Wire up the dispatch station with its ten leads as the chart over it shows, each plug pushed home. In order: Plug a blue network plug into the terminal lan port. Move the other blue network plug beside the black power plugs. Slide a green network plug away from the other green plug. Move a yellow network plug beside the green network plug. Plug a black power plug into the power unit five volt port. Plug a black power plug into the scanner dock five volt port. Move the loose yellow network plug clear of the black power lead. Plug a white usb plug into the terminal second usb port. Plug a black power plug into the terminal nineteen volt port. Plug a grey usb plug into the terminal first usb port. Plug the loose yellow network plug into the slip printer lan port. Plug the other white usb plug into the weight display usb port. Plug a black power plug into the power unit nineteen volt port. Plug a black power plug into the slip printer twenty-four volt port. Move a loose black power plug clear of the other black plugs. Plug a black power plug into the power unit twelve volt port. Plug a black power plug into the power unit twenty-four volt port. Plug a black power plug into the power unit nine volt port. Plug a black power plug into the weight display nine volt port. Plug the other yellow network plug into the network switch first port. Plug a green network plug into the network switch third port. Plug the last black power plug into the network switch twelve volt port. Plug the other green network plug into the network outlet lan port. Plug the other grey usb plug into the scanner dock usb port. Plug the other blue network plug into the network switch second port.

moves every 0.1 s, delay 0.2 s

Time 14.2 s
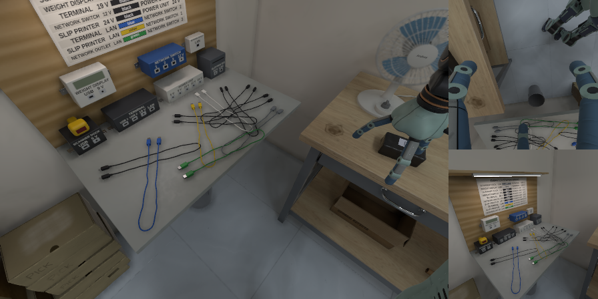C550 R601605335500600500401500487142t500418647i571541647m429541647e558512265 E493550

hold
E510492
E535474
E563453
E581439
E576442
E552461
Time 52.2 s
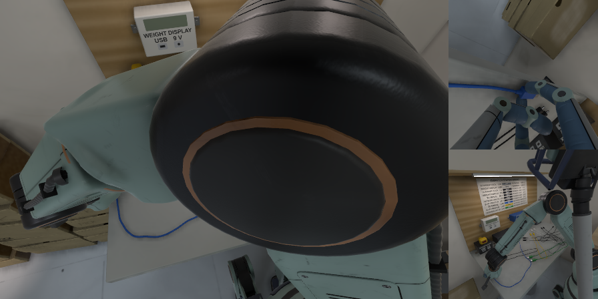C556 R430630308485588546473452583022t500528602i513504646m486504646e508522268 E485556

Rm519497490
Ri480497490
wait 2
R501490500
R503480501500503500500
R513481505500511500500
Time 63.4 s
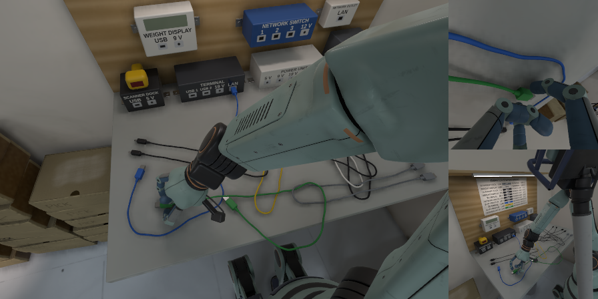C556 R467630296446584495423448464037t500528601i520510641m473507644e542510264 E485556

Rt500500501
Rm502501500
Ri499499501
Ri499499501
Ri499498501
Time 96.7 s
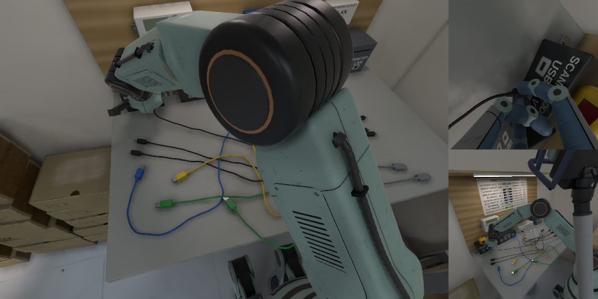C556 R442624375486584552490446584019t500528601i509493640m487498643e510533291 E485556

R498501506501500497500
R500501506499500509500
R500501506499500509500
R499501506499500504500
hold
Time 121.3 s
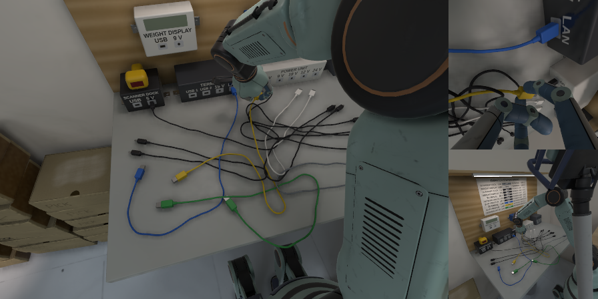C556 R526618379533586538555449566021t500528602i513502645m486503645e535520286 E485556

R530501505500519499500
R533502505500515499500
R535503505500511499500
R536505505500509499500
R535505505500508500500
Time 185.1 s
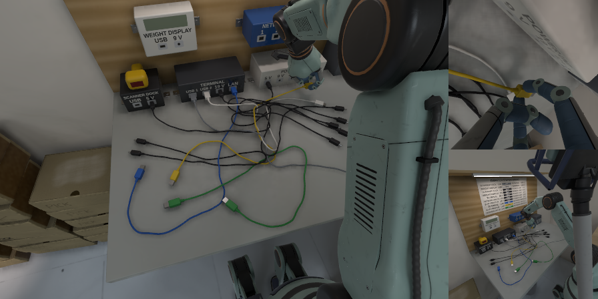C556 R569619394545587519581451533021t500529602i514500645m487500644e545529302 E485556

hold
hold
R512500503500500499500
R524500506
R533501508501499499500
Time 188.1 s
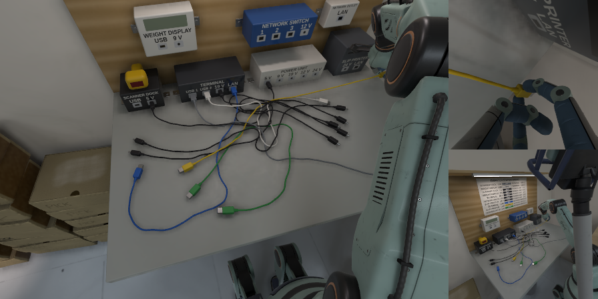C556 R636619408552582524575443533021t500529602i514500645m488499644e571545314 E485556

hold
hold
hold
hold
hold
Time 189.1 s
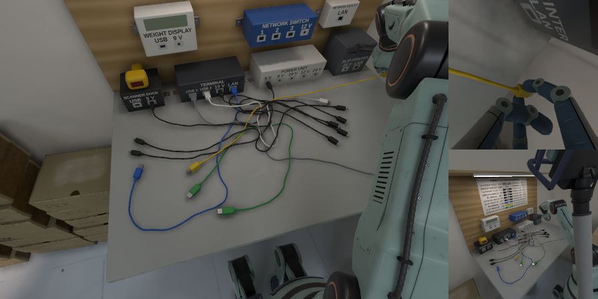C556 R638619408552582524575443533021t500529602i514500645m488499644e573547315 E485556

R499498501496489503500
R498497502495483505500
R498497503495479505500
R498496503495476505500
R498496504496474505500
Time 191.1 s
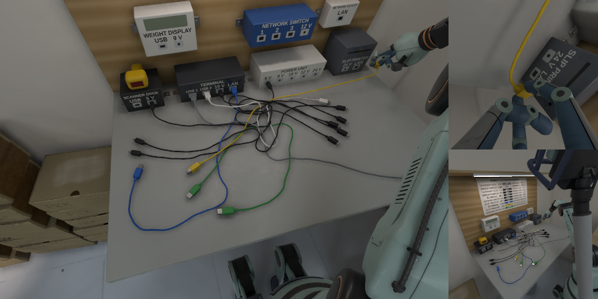C556 R631615415480582553471443577021t500529602i513503646m487497643e593554312 E485556

hold
R496507499500495498500
R492514499500489495500
R489519499501486494500
R489519499501486494500
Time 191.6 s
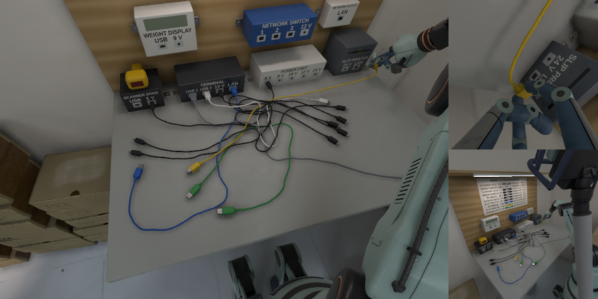C556 R630617415478583552465444575021t500528603i513503646m487497643e593555312 E485556

R490514504500490495500
R492509509500494497500
R496504507
R499501502500499499500
hold
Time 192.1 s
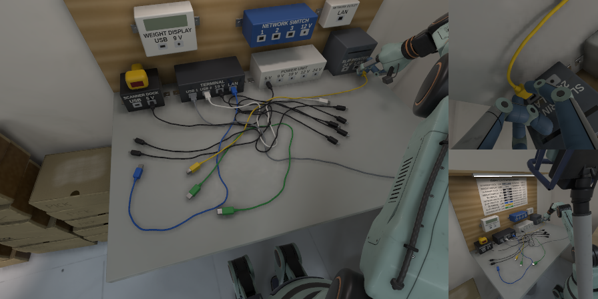C556 R625624417476584548447447566021t500529602i513503646m487497643e592558315 E485556

hold
R500499501500502501500
R501499501499502502500
R500499501
hold
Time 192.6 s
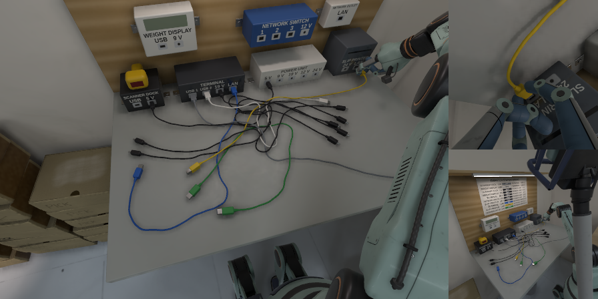C556 R625624417477584548448447567021t500528603i513503646m487497643e592558315 E485556

R499499502
R500500503
R500500503
R499500503
R499500503
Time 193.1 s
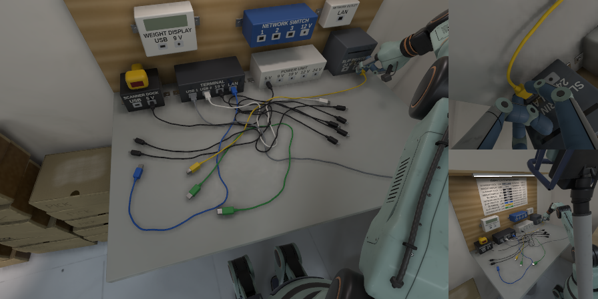C556 R625624418476584548448447567021t500529602i513503646m487497643e592560316 E485556

R499500503500502500500
R499500502500507500500
R498500501500512500500
R498500501500514500500
R499500501500515500500
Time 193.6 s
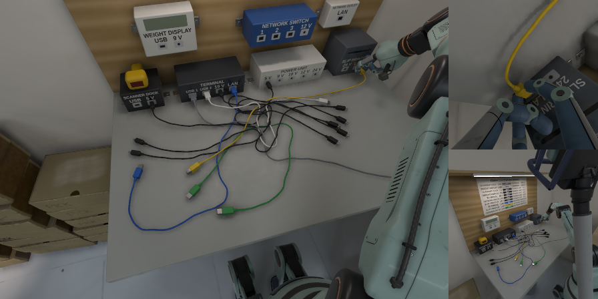C556 R624624419479585549453447571021t500528603i514501646m488497643e591560316 E485556

R499500501500515500500
R499500501500515500500
R499500501500516499500
R500500501500514499500
R500500502500506500500
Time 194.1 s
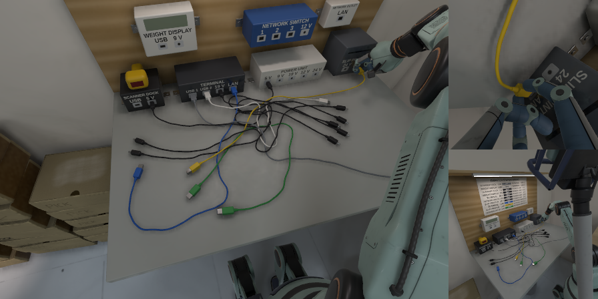C556 R624624419493584553474447581021t500529602i515499645m489498643e585551314 E485556

R501501503500499500500
R501501504500497500500
R500501505
hold
hold
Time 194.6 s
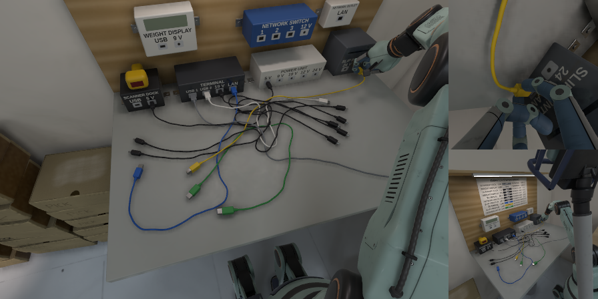C556 R624624420496585553479447582021t500528603i515497644m488497643e583550314 E485556

hold
R501500504
hold
R501503505
R500504506
R500502507
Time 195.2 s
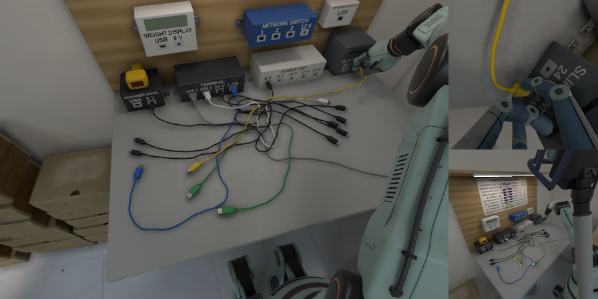C556 R624624420496585553479447582021t500529602i515496644m488497643e584551314 E485556

R500500506
R500501505
R500504505
hold
R500501504
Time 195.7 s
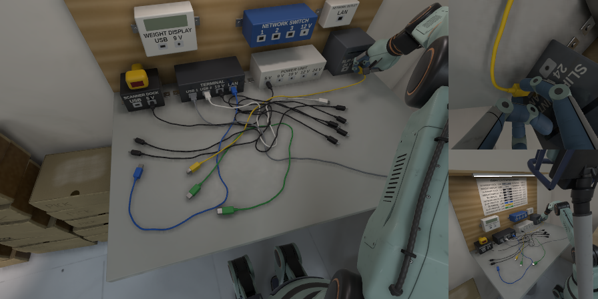C556 R624624422496585553479447582022t500528602i514494643m488496643e584552315 E485556

hold
hold
R499500505
hold
R499502505
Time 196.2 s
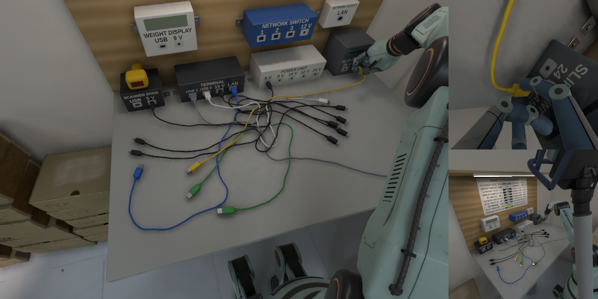C556 R624624422496585553479447582022t500529602i514494643m488496643e584552315 E485556

R499504505
R499502505
R500500505
R500501505
R499504505
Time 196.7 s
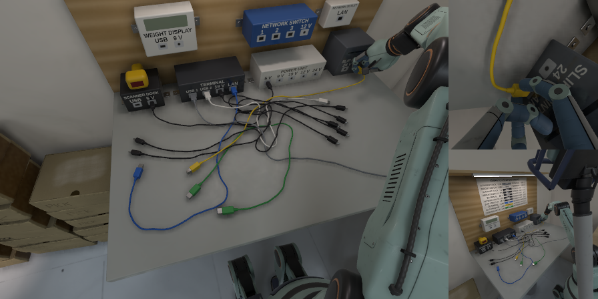C556 R624624422496585553479447582022t500528603i514494643m488495642e584552316 E485556

R499502505
R500500505
R500502505
R499504505
R499502505
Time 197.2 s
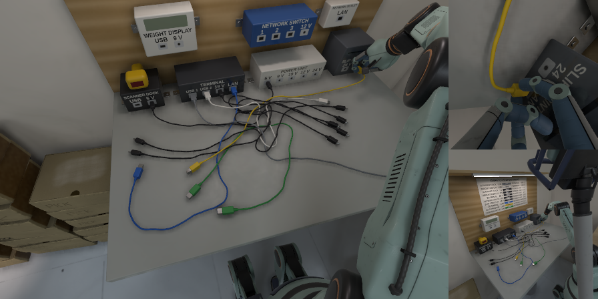C556 R624624422496585553479447582022t500529602i514493642m488495642e584553316 E485556

R500500505
R500502505
R499504505
hold
R500502505
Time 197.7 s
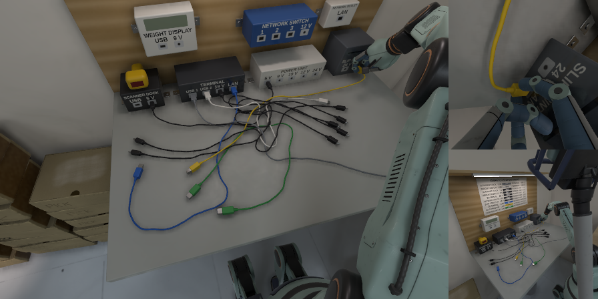C556 R624624423496585553479447582022t500528602i514493642m488494642e584553316 E485556

hold
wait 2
R499501505
R499500506
R499502506
R499504506
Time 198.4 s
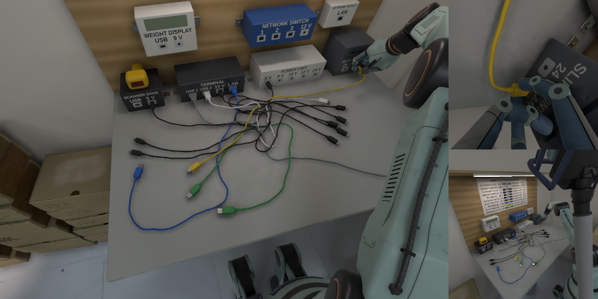C556 R624624423496585553479447582022t500528602i514493642m488494642e584553316 E485556

R499502506
R499500506
R499502506
R499504506
R499503506
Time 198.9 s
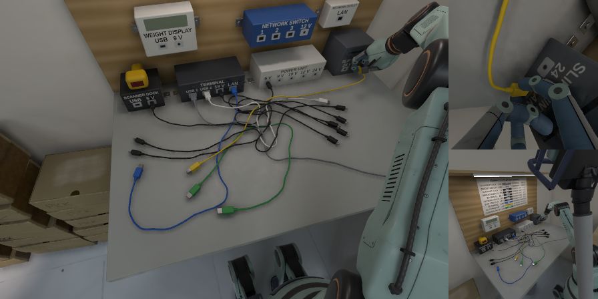C556 R624624423496585553479447582023t500529602i515492642m488494642e584553316 E485556

R499501507
R499502506
R499504506
R499502506t500499496
R499500506t500498497
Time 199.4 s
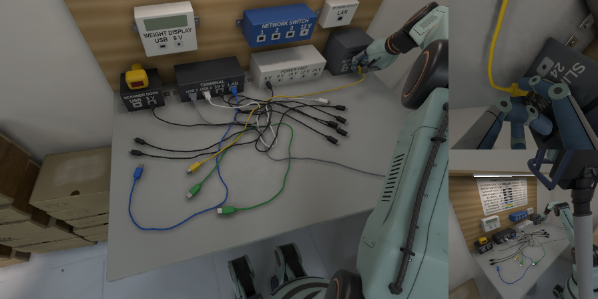C556 R624624424496585553479447582023t500528602i515492642m488493642e584554316 E485556

R499502505t500496499
R499504504t500499498
Rt500502500
R500502505
hold
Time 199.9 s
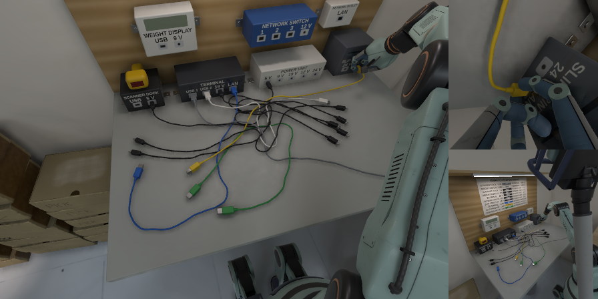C556 R624624424496585553479447582021t500525599i515492642m488493642e584554316 E485556

hold
R499502505
Rt500501505
R499502506t500500503
Rt500498498
R499502507t500496499
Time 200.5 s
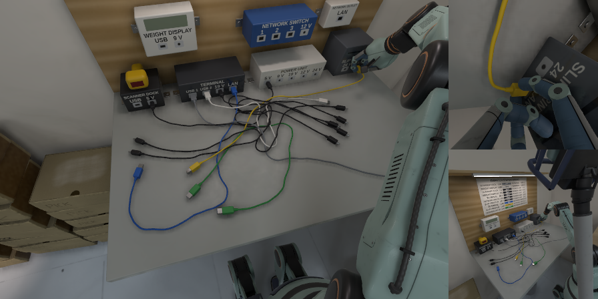C556 R624624424496585553479447582022t500528600i515492642m489493642e584554316 E485556

R499502505t500495500
R500502500t500500499
R501502496
R501502497
hold
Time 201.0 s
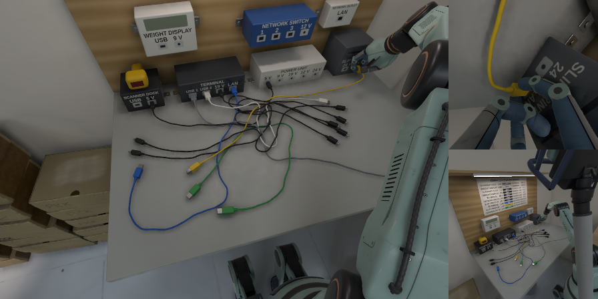C556 R624624424496585553479447582020t500524599i515492642m489493641e584554316 E485556

hold
hold
Rt500502505i510506499m490506499
hold
Rt500501501i510506498m490505498
R500500500t500500499i511509500m488508500
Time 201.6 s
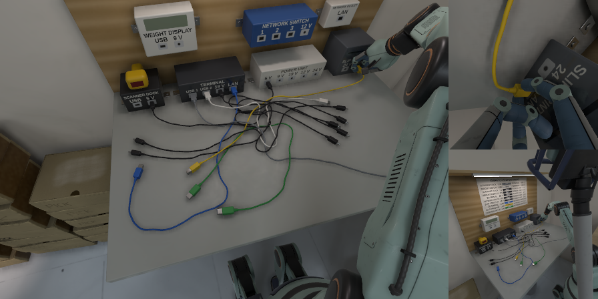C556 R624624422496585553479447582021t500527599i515497644m487498643e584552315 E485556

Rt500500499i505510503m495507503
Ri504515506
Rt500501501i497515505m501502502
Rt500501502i493517504m502500501
Ri491516503
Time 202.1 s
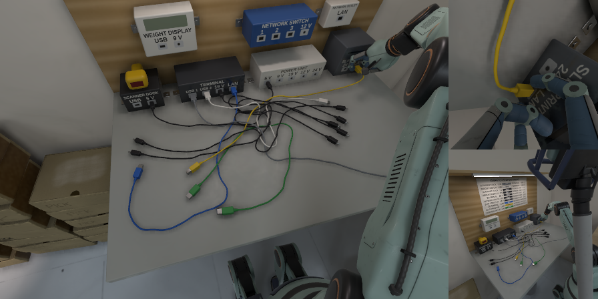C556 R624624422496584553479447582039t500528601i527505644m474509644e584552315 E485556

Ri490516501
Ri492516500
Ri495515499
R500499502i500515498
R501492496500502500500i504514498
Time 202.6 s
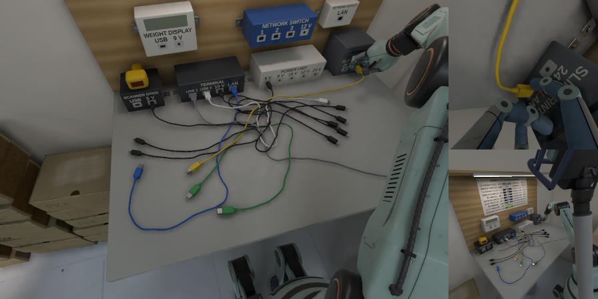C556 R624624422496585553478447582035t500529603i520508647m476509645e584552315 E485556

R501484488499505501500i508511498
R495483478496512504500i514505500
R488487471493520506500i509495501
R483491471491525507500i499493503m501502501
R480494472491527507500i493495502m502503501
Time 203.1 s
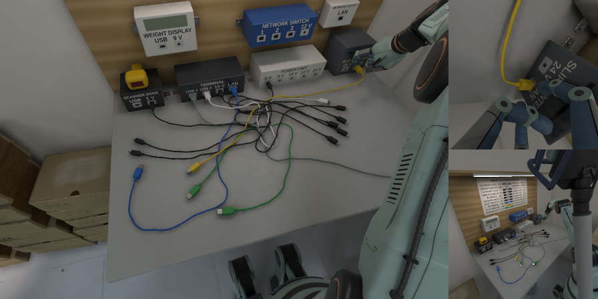C556 R624619416498585552486448585041t500529603i526519644m476509645e581545311 E485556

R479496473491528506500i492497501m502503501
R480496474492528505500
R478497476493529504500
R476498478493529503500
R475499481494530502500m500500501
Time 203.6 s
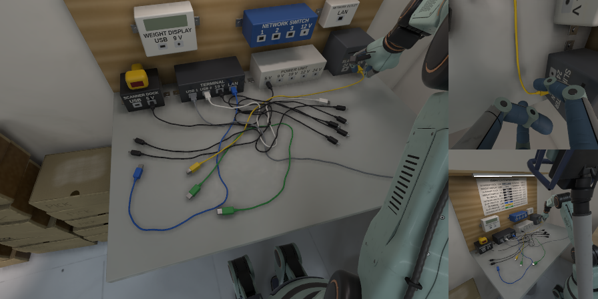C556 R614616401510592538535461586037t500529603i523512646m478512646e570532303 E485556

R474500485495530501500i499501501
R473501488496529500500
R471502490497530500500
R469502493498530499500
R468504496498530497500
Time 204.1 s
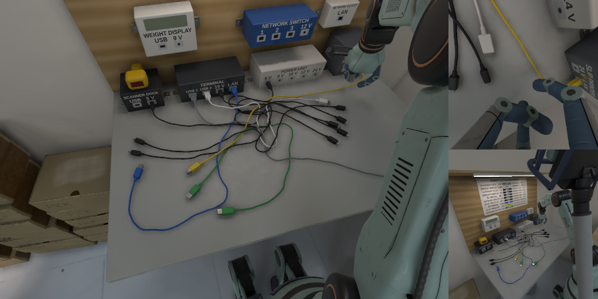C556 R600616391523595520576470557037t500529603i522513647m478512647e561527300 E485556

R469505498499528496500
R470505499500526496500
R477504499500520497500
R484502500501513497500
R492502500500507498500
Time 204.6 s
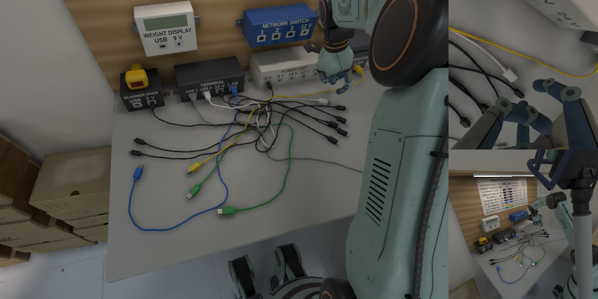C556 R584618388534594504593466512036t500529603i521513647m478512647e553530304 E485556

hold
R500500500
hold
R500502500
R501512499501500501500
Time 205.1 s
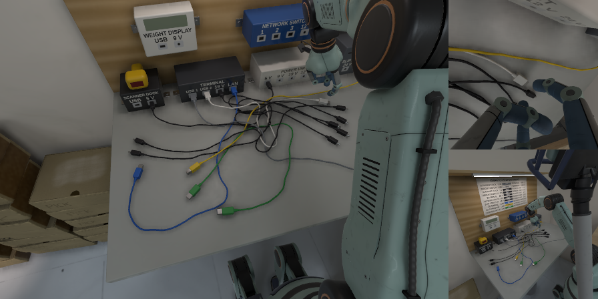C556 R579618388537593499593463500036t500529603i521513647m478512647e551532306 E485556

R501523498501501502500
R500525499
R500522500
R500514500
R500505500
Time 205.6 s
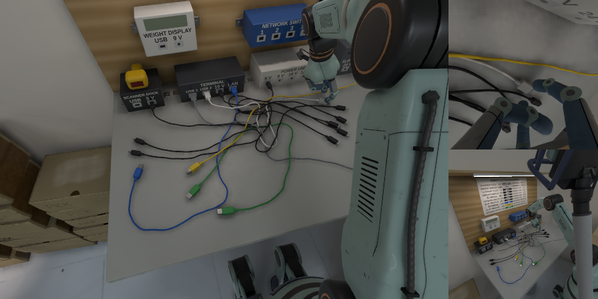C556 R580625387535594500594465498037t500529603i521513647m478512647e551534307 E485556

hold
hold
Ri492495500m508495500
Ri484490495m516491495
Ri483490494m517490494
